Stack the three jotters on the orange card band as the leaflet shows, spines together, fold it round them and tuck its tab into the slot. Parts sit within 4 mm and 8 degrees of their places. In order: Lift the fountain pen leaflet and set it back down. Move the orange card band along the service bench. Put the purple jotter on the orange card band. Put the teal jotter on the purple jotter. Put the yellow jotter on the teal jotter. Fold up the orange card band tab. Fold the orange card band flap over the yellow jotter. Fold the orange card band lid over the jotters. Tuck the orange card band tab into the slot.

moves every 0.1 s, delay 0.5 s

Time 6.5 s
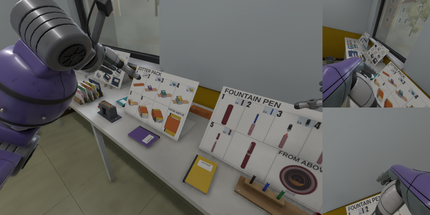C533 R591540326461545580586487549096t515488623i521606624m504606625r488607622e622550214 L475533354554564555569505427096t515512623i521394624m504394625r487393622e418560306 E519533

hold
hold
hold
hold
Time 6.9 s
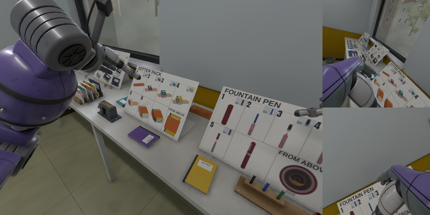C533 R592546325461547580590500544096t515488623i521606624m504606625r488607622e622551213 L475533354554564555569505427096t515512623i521394624m504394625r487393622e418560306 E519533

Li499500500m500508500r500503501
Li497500500m500530494r500525500
Li495500500m501553474r501555484
Li495500500m502552453r502560458
Lm502531457r503539446
Lm501510474r502512463
Lr501502483
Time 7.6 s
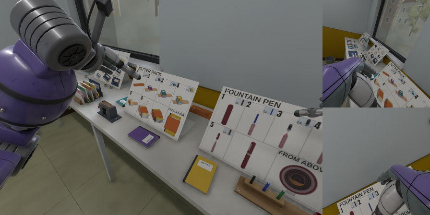C533 R593546325461547580590500544096t515488623i521606624m504606625r488607622e622551213 L475532354554564555569505427096t515512623i521394624m504395625r487394622e418560306 E519533

Lr500500495
hold
B503500496
B513500486
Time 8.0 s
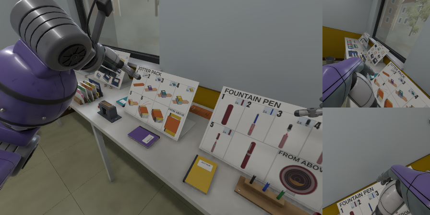C533 R593546325461547580590500544096t515488623i521606624m504606625r488607622e622551213 L475533354554564555569505427072t515512623i516395624m506455583r489459584e418560306 E519533

B528499471
B542499456
B554498444
B561497437
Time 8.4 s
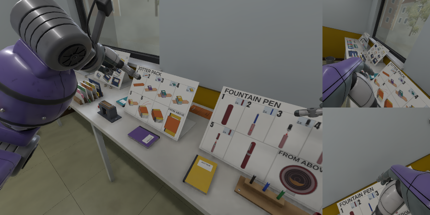C533 R593546325461547580590500544096t515488623i521606624m504606625r488607622e622551213 L475532354554564555569505427072t515512623i515395624m506456575r490460567e418560306 E519533

B565496433
B562496434
B557497439
B547498450
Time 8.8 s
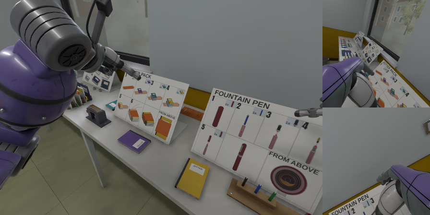C533 R593545325462546580590499544096t515488623i521606624m504606625r488607622e622551214 L475532354554564555569505427072t515512623i515395624m506456575r490459566e418560307 E519532

R499498496500500500500 B536498462
B521499477
hold
hold
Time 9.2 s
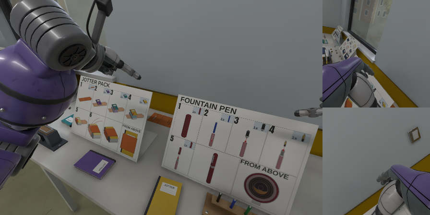C533 R593546325462547580590500544096t515488623i521606624m504606625r488607622e622551213 L475533354554564555569505427072t515512623i515395624m506456575r490459566e418560306 E519533

hold
hold
hold
hold
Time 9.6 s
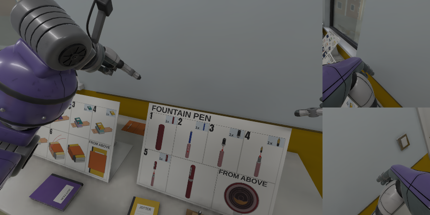C533 R593546324461547579590500544096t515488623i521606624m504606625r488607622e621550212 L475533354553564555569505427072t515512623i515395624m506456575r490459566e417560305 E519533

hold
hold
hold
hold
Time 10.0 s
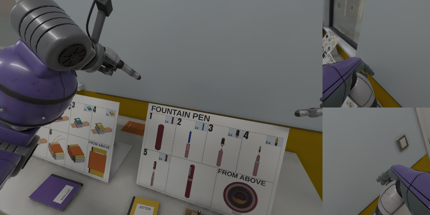C533 R593546325461547580590500544096t515488623i521606624m504606625r488607622e622551214 L475532354554564555569505427072t515512623i515395624m506456575r490459566e418560306 E519533

hold
R496500502498497499500t500505501i500495501m500495500r500495500 L492507498500501500500t500495502i500510502e484501490
R491501505495494497500t500510501i500490501m500489500r500489500 L483515497500503500500t500490501i500516500e470506478
R485502508491491495500t500511501i500488501m500488500r500488500 L471524495499505499500t500489501i500516497
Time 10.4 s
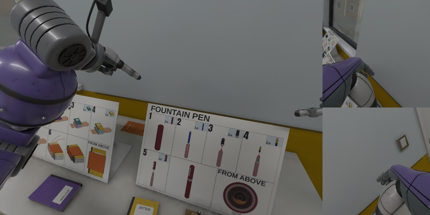C533 R593546325461547579590500544096t515488623i521606624m504606625r488607622e622551213 L475532354554564555569505427072t515512623i515395624m506456575r490459566e418560306 E519533

R482502511489490495500t500513500i500488500m500488500r500488500 L466529494499507499500t500489500i500512491
R481502512488488494500t500512500i500489500m500488500r500488500 L463531492499507499500t500490496e469531447
R481502512488488494500t500512500i500489500m500488500r500488500 L463532492499507500500t500489489i500504492e486541449
R480503512488487494500t500513500i500488500m500488500r500488500 L461535492498507500500t500491488i500504493e496545448
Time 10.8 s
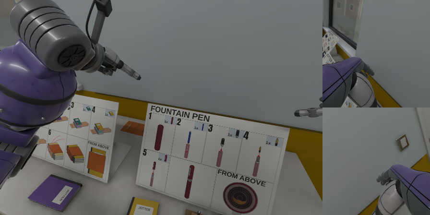C533 R592546325461548579589500545096t515489623i521604625m504605625r488606622e621551214 L474533354554564555568505427070t515512623i515397624m506456575r490459566e415560305 E519533

R479503512488487494500t500512500i500488500m500488500r500488500 L460535493499507500500t499498494e500540448
R479502512488487494500t500501500i500499500m500499500r500495500 L459534493499506499500t500497496i500500499
R479503512488487493500t501512498i500493499m500496499r500495500 L459536492499506499500t500496498i500503499m500500498r500500499
R479503513488488493500t500501500i500496500m500496500r500497500 L461533492499506500500t500499497i500500499m500500499r500501500
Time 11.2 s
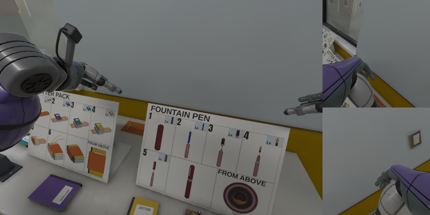C533 R585547328454561565582501557070t515504624i521589625m504590625r488590622e621551223 L462544351559564549562504421045t515497624i515416618m506456575r490459566e400568287 E519533

R479503513488488494500t500503500m500495500 L464532493499506500500t500499500i500502499
R478503513488487494500t500501500i500499500m500499500 L471525495499505500500t500501498i500498500m500500501
R479504513488487494500t501516497i500492498m500497499 L479519496499504500500t500500498i500499500
R479504513488487493500t500501500i500499500m500499500 L489510498r500499500
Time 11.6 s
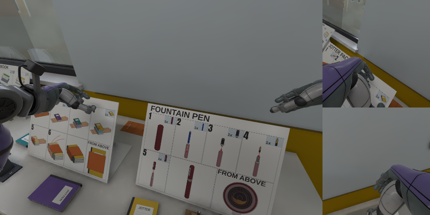C533 R577549332450574544571506571044t515517624i521576626m504577625r488576622e617549236 L446558348564564542553502415036t515489614i515420611m506456575r490459566e399585266 E519533

R478504513487488493500i500502501 L496504499
R478503512488488494500i500505501
R477504512488487494500
R478504513488487493500 L500500500
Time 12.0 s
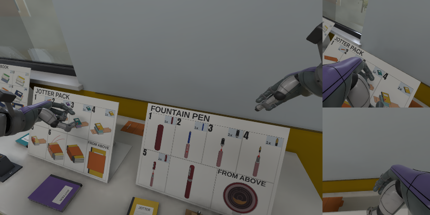C533 R568550337451584521558513581038t515520624i521572625m504574625r488573622e612545250 L432570345568564535546500411033t515487611i515421611m506456574r490460566e402592251 E519533

R478504513488488493500
R477504513488487494500
R477505512488487494500
R478505512489488494500e462478521
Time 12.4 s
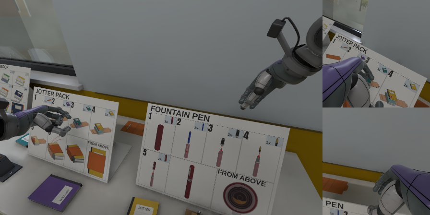C533 R559552341457590497544524587035t515523624i521572626m504573625r488573622e602540263 L429573344569564534544500410033t515487609i515420610m506456574r490460566e402593249 E519533

R479505511489489494500e460475518
R483503509492491495500e464481514
R487502507494493496500e468488511
R494501504497496498500
